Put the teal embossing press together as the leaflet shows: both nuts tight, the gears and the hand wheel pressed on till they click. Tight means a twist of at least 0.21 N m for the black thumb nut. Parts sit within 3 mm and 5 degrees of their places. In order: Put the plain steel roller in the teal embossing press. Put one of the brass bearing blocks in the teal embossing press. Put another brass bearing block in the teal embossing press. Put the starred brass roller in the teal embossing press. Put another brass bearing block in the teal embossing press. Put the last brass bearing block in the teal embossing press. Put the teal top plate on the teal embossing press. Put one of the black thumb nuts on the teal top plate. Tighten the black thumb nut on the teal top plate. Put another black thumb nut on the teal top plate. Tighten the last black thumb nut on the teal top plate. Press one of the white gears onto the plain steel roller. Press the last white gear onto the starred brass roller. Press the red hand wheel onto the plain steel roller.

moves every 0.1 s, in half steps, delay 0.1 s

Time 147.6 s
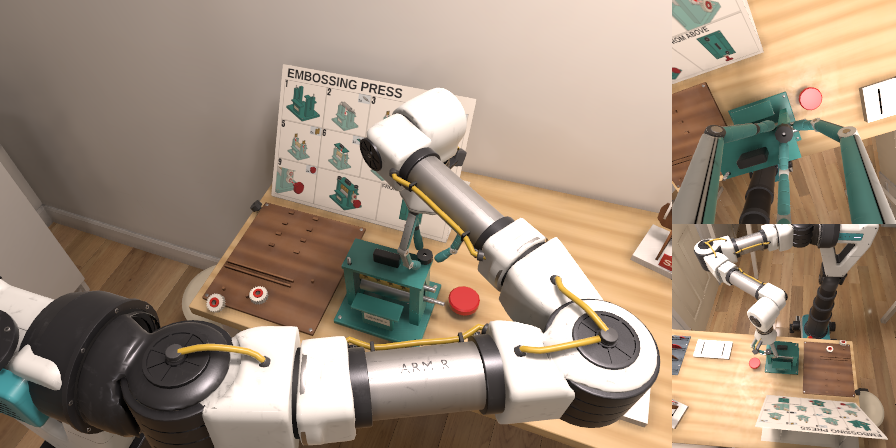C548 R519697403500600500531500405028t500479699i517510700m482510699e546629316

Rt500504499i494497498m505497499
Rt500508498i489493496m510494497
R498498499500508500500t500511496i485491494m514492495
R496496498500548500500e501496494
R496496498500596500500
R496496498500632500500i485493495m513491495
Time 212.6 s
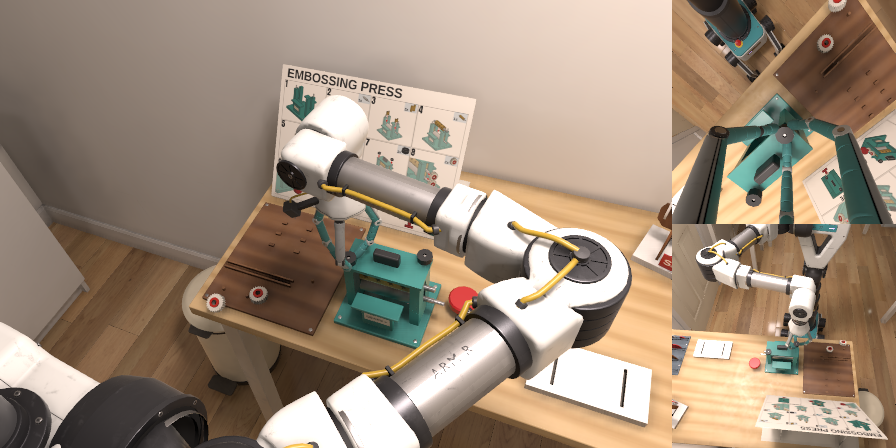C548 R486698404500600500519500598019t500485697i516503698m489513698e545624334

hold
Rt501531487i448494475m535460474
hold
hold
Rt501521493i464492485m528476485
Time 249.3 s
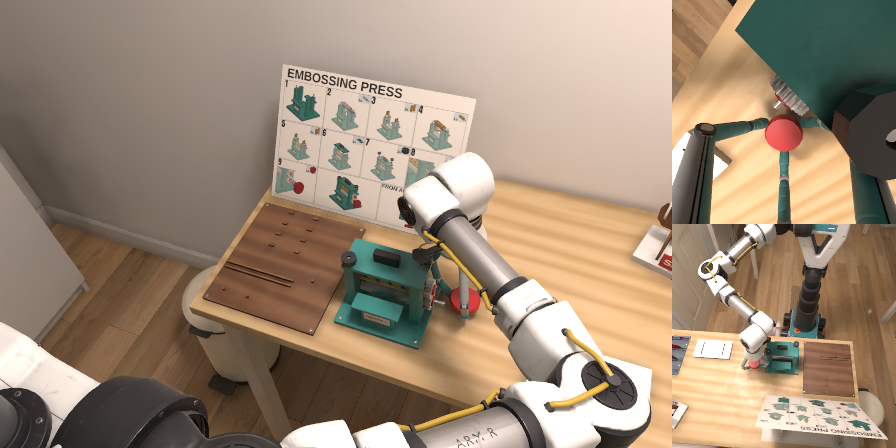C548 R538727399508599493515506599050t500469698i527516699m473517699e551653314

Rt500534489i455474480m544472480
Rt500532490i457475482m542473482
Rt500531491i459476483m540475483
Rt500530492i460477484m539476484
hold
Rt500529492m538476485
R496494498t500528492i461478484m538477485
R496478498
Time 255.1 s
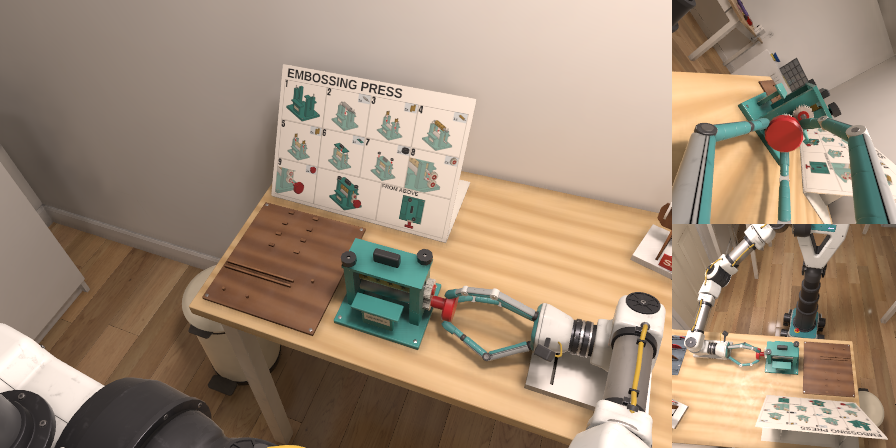C548 R531721391409510540530450581051t500469698i526517698m472517699e547673295

R502496496
R502496496
hold
hold
Rt500520495i471484490m531485490
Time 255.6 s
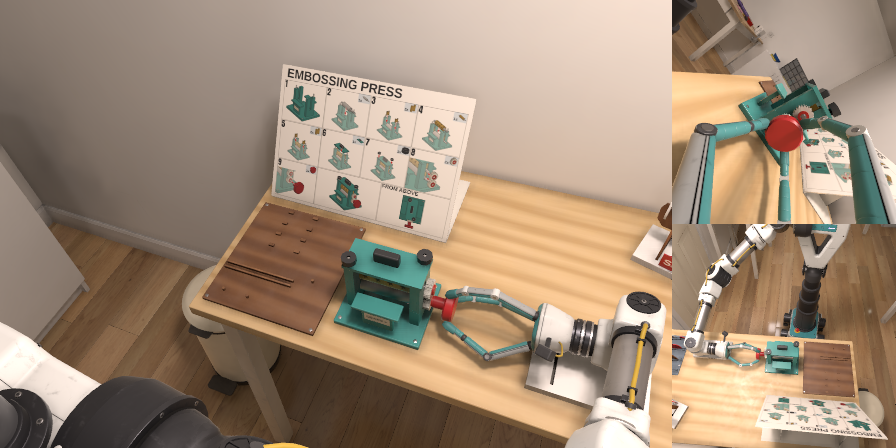C548 R531721391409510540530450582051t500469698i526518698m472517699e547673295

Rt500507499i490494498m511495498
Rt500499500i501500500m499500500
Rt500499500i501501500m499500500
Rt500498500i501501500m499501500
Rt500498500i501501500m499501500
Rt500494500i505503500m496503500
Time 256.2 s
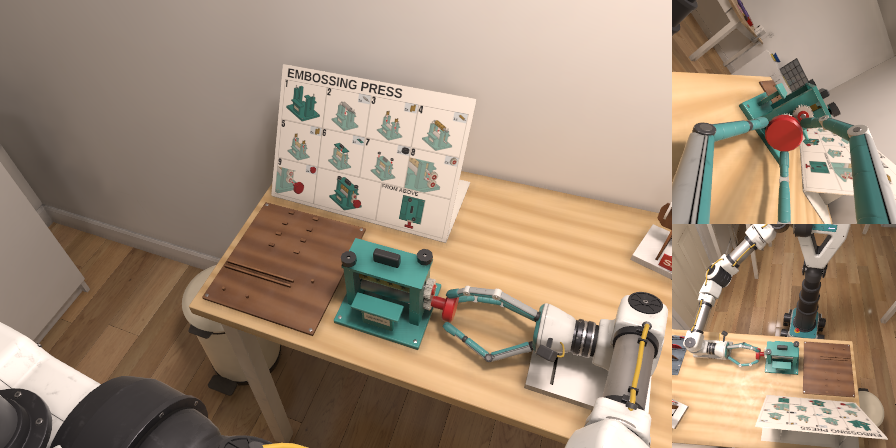C548 R531721391409510540530450582057t500466698i529519699m469519699e547673295

Rt500492501i508503501m493503500
hold
Ri504501500m497501500
Rt500499500i502500500
Rt500499500
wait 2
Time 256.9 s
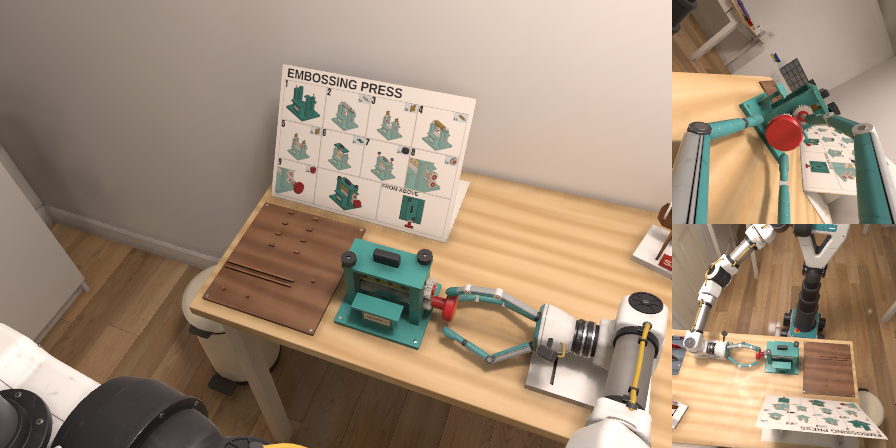C548 R531721391409511540530450582073t500457699i537522700m463522699e547673295

R513496491
R535492483
R559474475497500492500
R570452469494500484500
R560422471489500473500
R541398479486500465500e543418436
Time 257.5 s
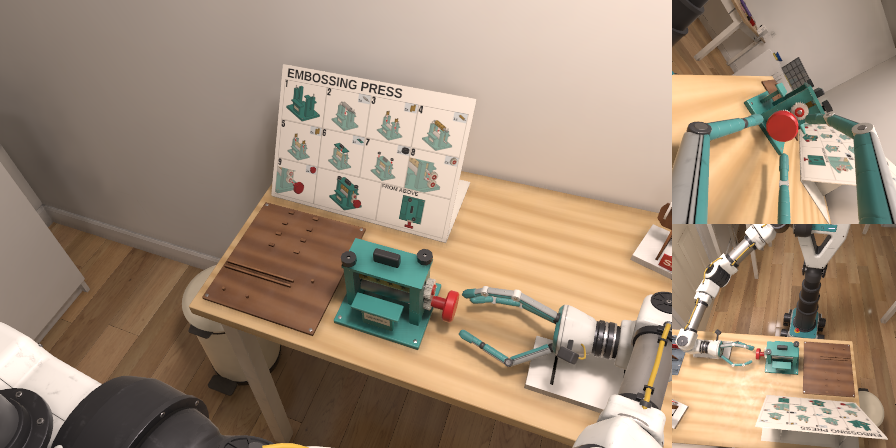C548 R542716386410516539527451583073t500457699i537522700m463522699e550667293

R524386487482500458500
R515382492482500458500
R512388493483500461500
R512398494486500465500
R509418495488500470500
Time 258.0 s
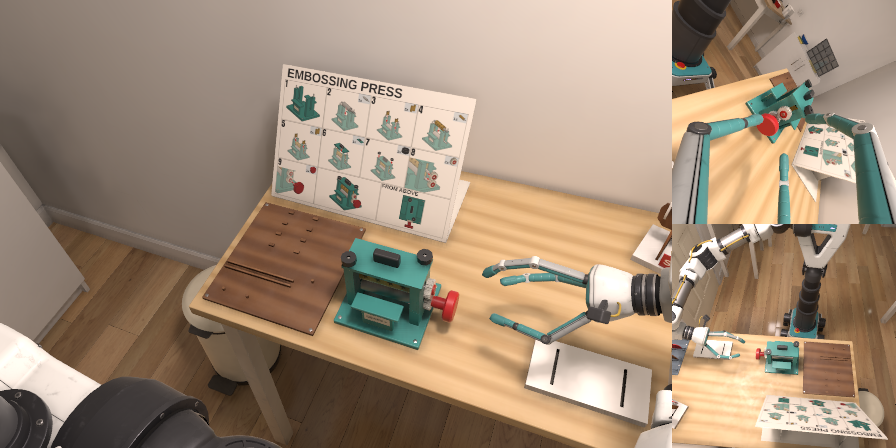C548 R548695384419546535513456589073t500457699i537522700m463522699e557649280

R506438496491500478500
R502462496
hold
hold
hold
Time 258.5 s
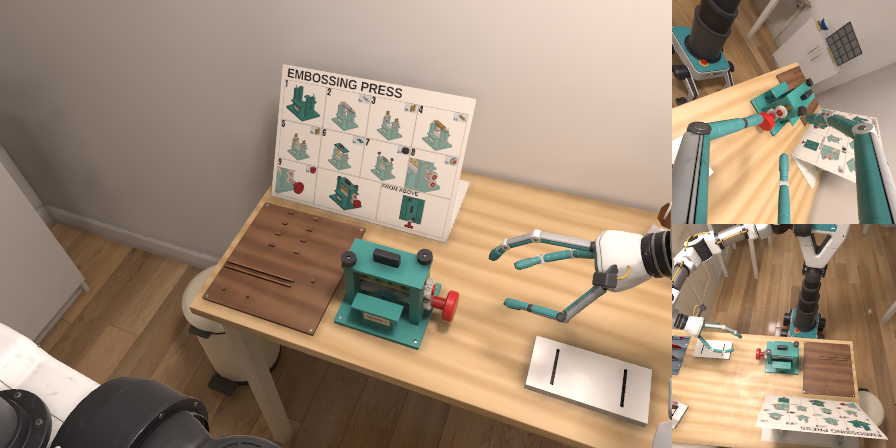C548 R550686383425558532508459591073t500457699i537522700m463522699e558645279

hold
hold
hold
hold
hold
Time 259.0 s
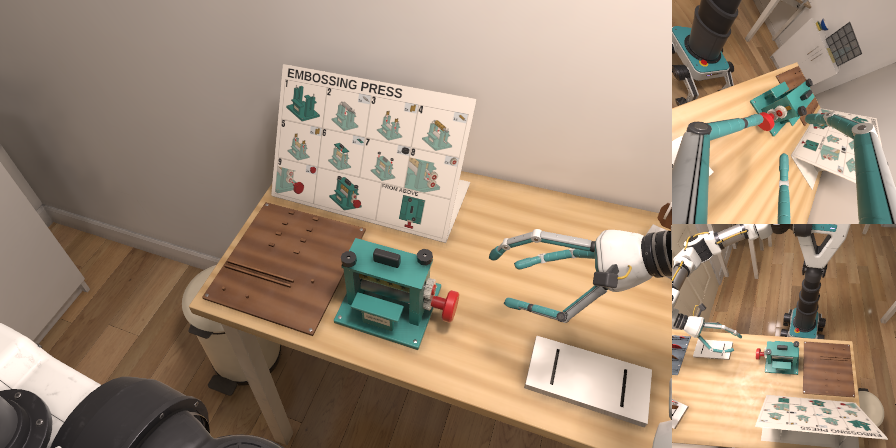C548 R550686383425558532508459591073t500457699i537522700m463522699e558645279

hold
hold
hold
hold
hold
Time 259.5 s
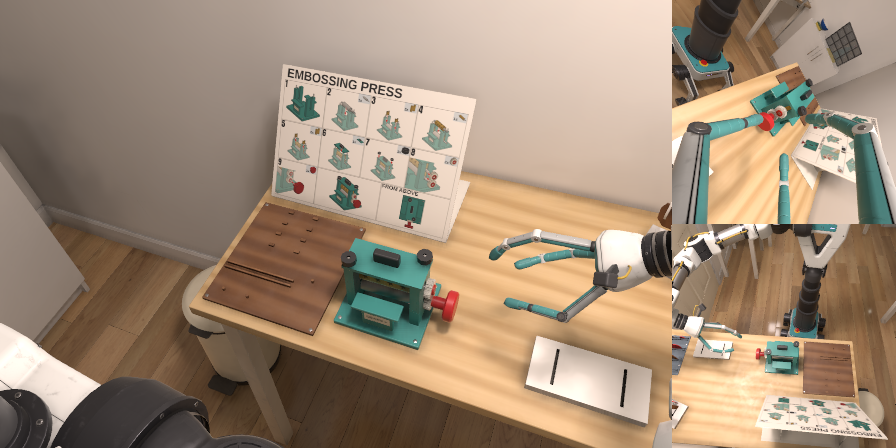C548 R550686383425558532508459591073t500457699i537522700m463522699e558645279

done
